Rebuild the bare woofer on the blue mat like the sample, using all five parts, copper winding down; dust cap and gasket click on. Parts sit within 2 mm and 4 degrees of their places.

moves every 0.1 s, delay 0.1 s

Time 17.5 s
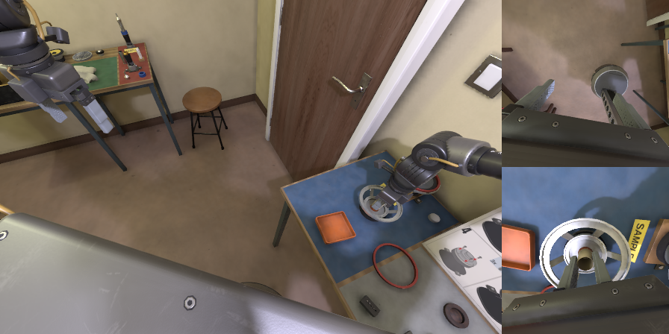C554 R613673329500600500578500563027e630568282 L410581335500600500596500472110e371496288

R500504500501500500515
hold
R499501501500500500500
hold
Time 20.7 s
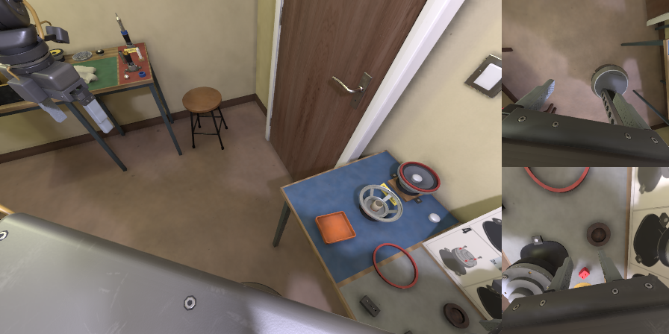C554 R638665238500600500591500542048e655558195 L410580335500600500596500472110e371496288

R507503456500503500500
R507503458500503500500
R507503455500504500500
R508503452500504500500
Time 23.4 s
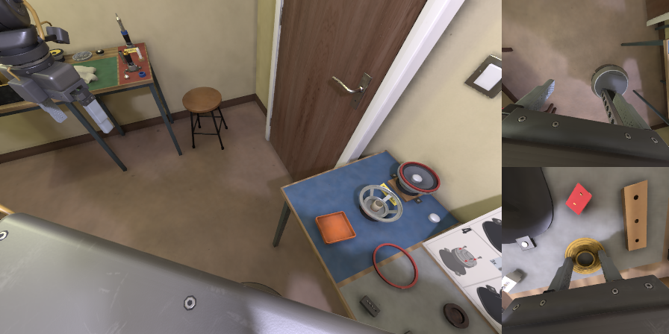C554 R645684198500600500595500532048e649555176 L410581335500600500596500472110e371496288

R500501501500500500460e502500504 L500500500
R500500501500500500461e502499504
Re502499504
R500500499 L500500500
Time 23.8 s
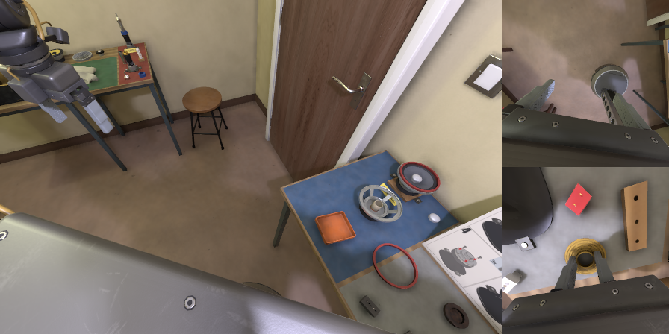C554 R645684198500600500595500532032e649555176 L410581334500600500596500472110e371496288

hold
hold
hold
R499491500
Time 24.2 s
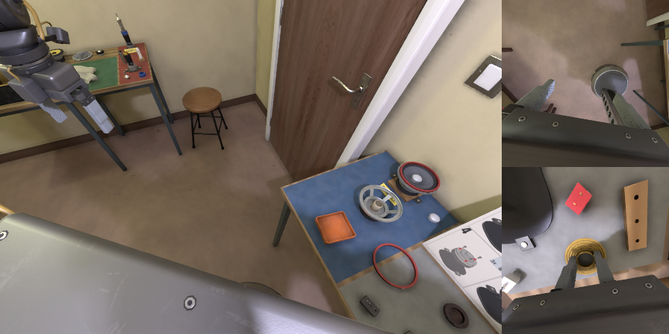C554 R645684198500600500595500532032e649555177 L410581335500600500596500472110e371496288

R500480502
R502468506
R503462515
R502463528
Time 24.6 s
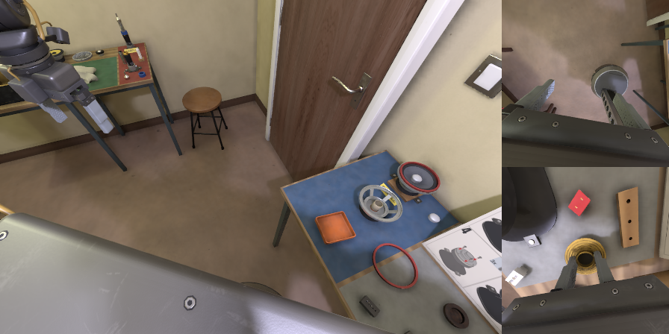C554 R645677199500600500595500532032e646551171 L410581335500600500596500472110e371496288

R499470543
R496478552
R493484555
R490488555
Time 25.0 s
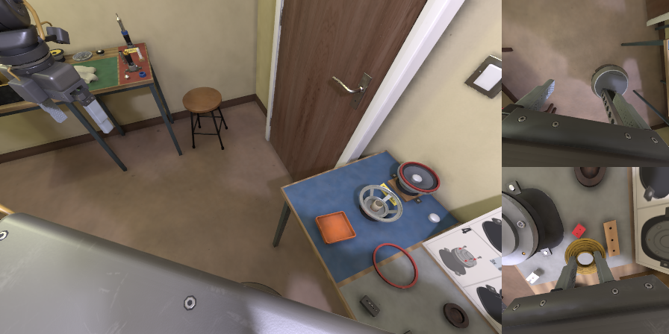C554 R646666211500600500595500532032e647549172 L410581335500600500596500472110e371496288

R488491555
R487493555
R487494555
R487495555
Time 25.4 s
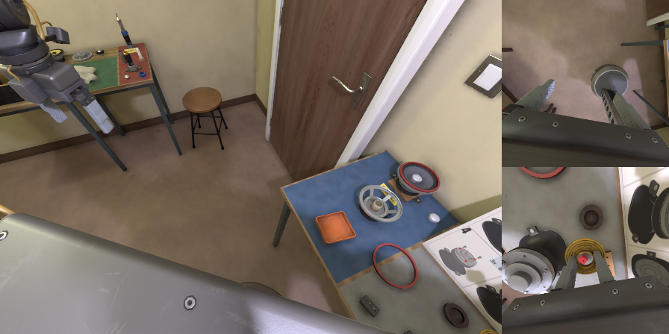C554 R642661232500600500595500532032e653554188 L410581335500600500596500472110e371496288

R486496555
R485496555e507511555
R484496555e504507557
R484497554
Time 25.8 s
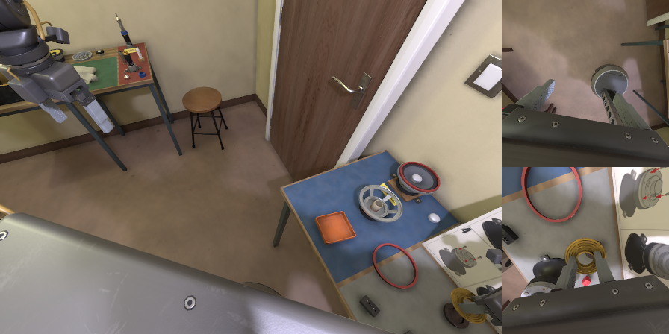C554 R637659254500600500595500532032e657560209 L410581335500600500596500472110e371496288

R483499554
R483499554
R483499555
R484499553501500500500
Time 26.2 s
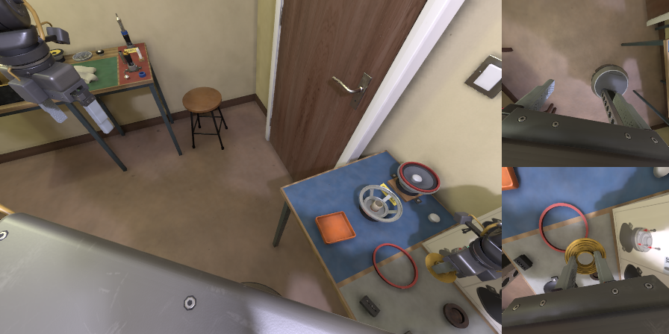C554 R630658278500600499595500532032e656563231 L410581335500600500596500472110e371496288

R483500553
R483501553
R482502554e478503551
R482503553e475502550
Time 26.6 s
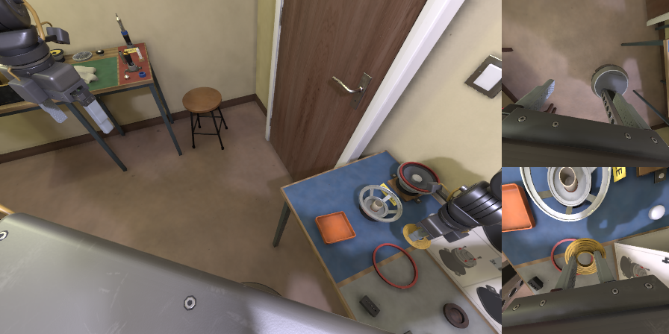C554 R623659300500600500595500532032e651566252 L410581335500600500596500472110e371496288

R482503552e473502547
R483505548
R485507542
R490510530
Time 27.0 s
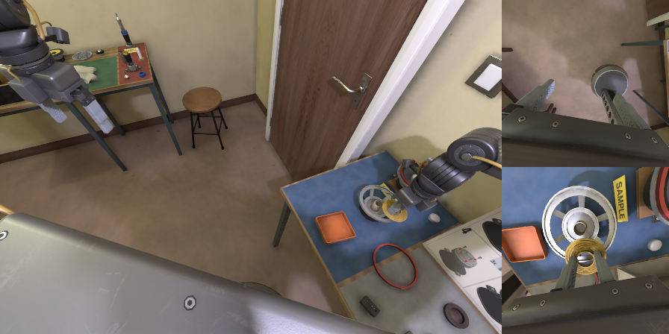C554 R616660320500600500595500532032e640566271 L410581334500600500596500472110e371496288

R494511518
R498509507
hold
hold
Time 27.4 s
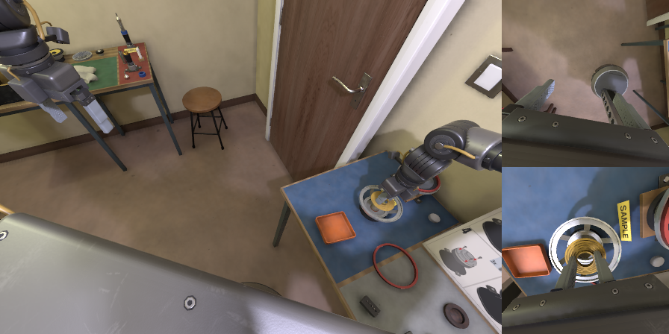C554 R613664329500600500595500532032e634569278 L410581334500600500596500472110e371496288

R499500500
hold
hold
hold
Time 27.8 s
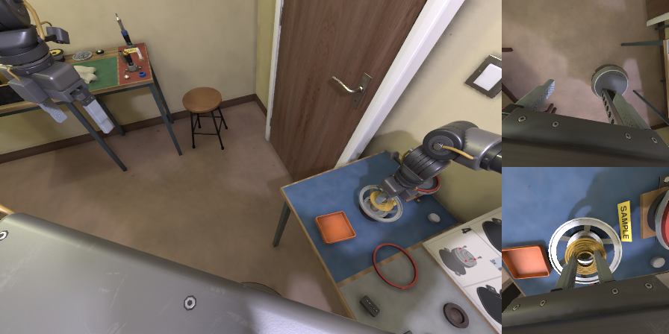C554 R613664329500600500595500532032e634569278 L410581335500600500596500472110e371496288

R501500499
hold
hold
hold
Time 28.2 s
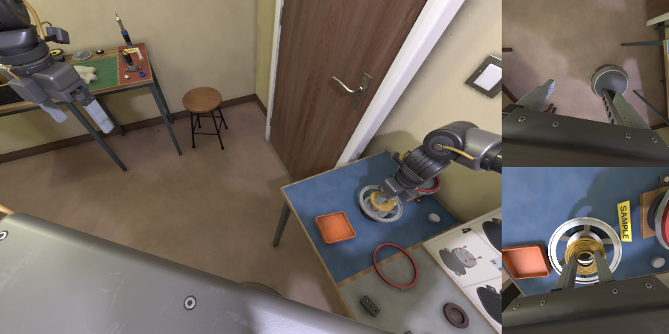C554 R613664329500600500595500532032e634569278 L410581335500600500596500472110e371496288

R500501500
R500503499
R500505498
R501506499
R501506499
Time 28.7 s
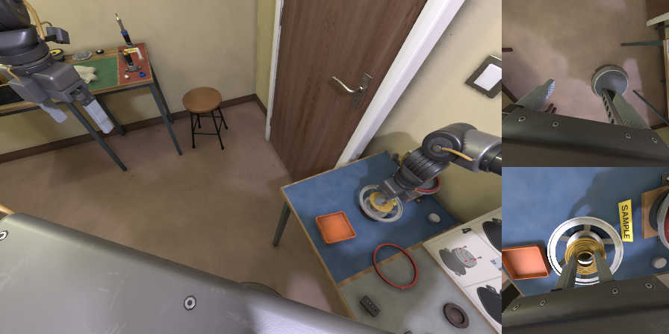C554 R613666329500600500595500532032e634570278 L410581335500600500596500472110e371496288

R500506500
R500506500
R500506500
R500506500
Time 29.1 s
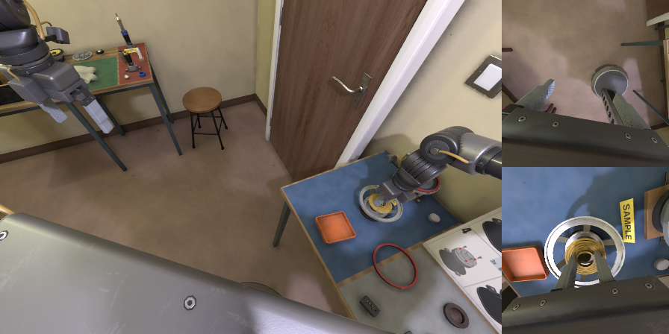C554 R614668329500600500595500532032e633571278 L410581335500600500596500472110e371496288

R500507500
R500506500
R500500500
hold
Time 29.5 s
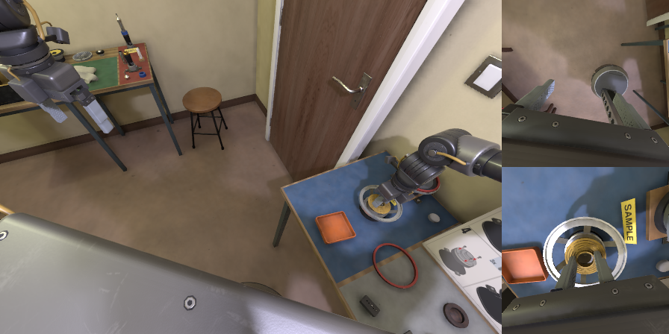C554 R614669329500600501595500532032e633573279 L410581335500600500596500472110e371496288

hold
hold
hold
hold
